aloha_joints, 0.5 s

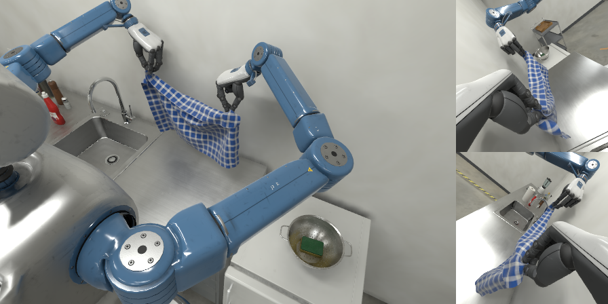R joints 85 33 -74 81 109 -74 -44, 789 -63 511, 2 2 -100, 0 100 2, 0, tips 21 47 175, 35 66 177, 11 68 177, -14 61 79, -31 60 72. L joints 89 45 -72 62 117 -92 -69, 825 358 544, 0 0 -100, 0 100 0, 0, tips 23 -50 175, 34 -66 177, 8 -63 174, -14 -61 79, -31 -60 72. Torso joints 640. Camera -10 -437 1149, 63 29 -72, 45 -89 3
[1.550, 0.792, -1.260, 1.090, 2.037, -1.606, -1.202, 0.00, 0.023, -0.050, 0.175, 0.034, -0.066, 0.177, 0.008, -0.063, 0.174, -0.014, -0.061, 0.079, -0.031, -0.060, 0.072, 1.491, 0.572, -1.285, 1.412, 1.903, -1.289, -0.769, 0.00, 0.021, 0.047, 0.175, 0.035, 0.066, 0.177, 0.011, 0.068, 0.177, -0.014, 0.061, 0.079, -0.031, 0.060, 0.072, 0.640]

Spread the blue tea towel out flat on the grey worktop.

[1.574, 0.767, -1.269, 1.105, 2.044, -1.596, -1.158, 0.00, 0.025, -0.076, 0.165, 0.029, -0.054, 0.171, 0.007, -0.054, 0.169, -0.014, -0.061, 0.079, -0.030, -0.059, 0.072, 1.531, 0.609, -1.235, 1.312, 1.952, -1.418, -0.856, 0.00, 0.025, 0.077, 0.165, 0.029, 0.054, 0.171, 0.007, 0.056, 0.169, -0.014, 0.061, 0.079, -0.031, 0.060, 0.072, 0.643]
